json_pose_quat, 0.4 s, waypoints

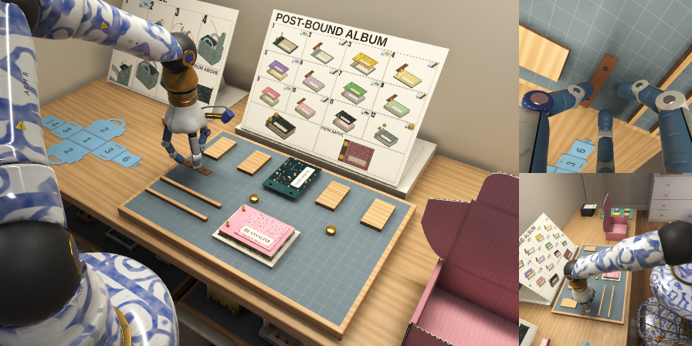R 525 197 61, 1 0 -100, -100 3 -1, 32, tips 0 -24 147, 21 12 146, -21 12 147. Base. Camera -47 -367 658, 65 43 -63, 55 -83 0
{"arm": {"position": [0.525, 0.197, 0.061], "rotation": [0.002, -0.695, 0.719, -0.003], "gripper": 0.032, "thumb": [0.000, -0.024, 0.147], "index": [0.021, 0.012, 0.146], "middle": [-0.021, 0.012, 0.147]}, "base": [0.000, 0.000, 0.000]}

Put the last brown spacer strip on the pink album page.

{"arm": {"position": [0.525, 0.196, 0.038], "rotation": [0.001, -0.692, 0.722, -0.003], "index": [0.022, 0.012, 0.147]}}
